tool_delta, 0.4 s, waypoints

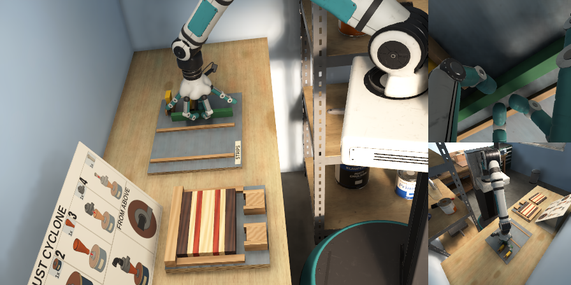R -180 952 1230, 0 100 -1, -4 0 -100, 24, tips 0 -20 133, 109 -36 132, 11 16 133, -12 16 132, -110 -36 132. Base. Camera 985, -9 66 75, 99 14 0

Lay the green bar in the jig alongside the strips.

R500500500500500500490t500505500i504499496m497496500r503496500l496499496 B500500500
